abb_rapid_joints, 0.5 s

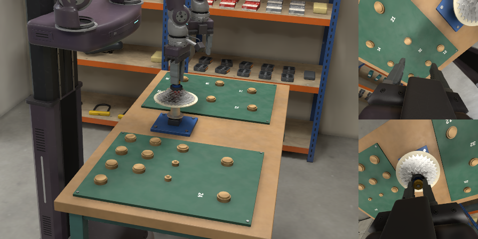R joints -31 25 40 101 -2 14 -140, 343 -23 169, 1 0 -100, 13 99 0, 25. L joints 6 15 41 112 0 11 -62, 345 216 198, 1 0 -100, -83 -56 -1, 67. Torso joints 911. Base. Camera 863 -1599 793, -28 86 -42, 95 32 4
T_ROB_R: MoveAbsJ [-30.9,25.1,39.6,101.3,-1.5,13.5,-140.2], vmax, fine, tool0;
T_ROB_R: g_MoveTo 24.7;
T_ROB_L: MoveAbsJ [5.6,15.2,41.0,111.9,0.4,11.3,-61.8], vmax, fine, tool0;
T_ROB_L: g_MoveTo 67.0;
Set_torso [911.4];
Set_base [0.0,0.0,0.0];

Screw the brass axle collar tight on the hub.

T_ROB_R: MoveAbsJ [-31.1,25.3,39.4,101.2,-1.0,13.8,-77.0], vmax, fine, tool0;
T_ROB_R: g_MoveTo 13.8;
Set_base [0.0,-0.1,0.0];
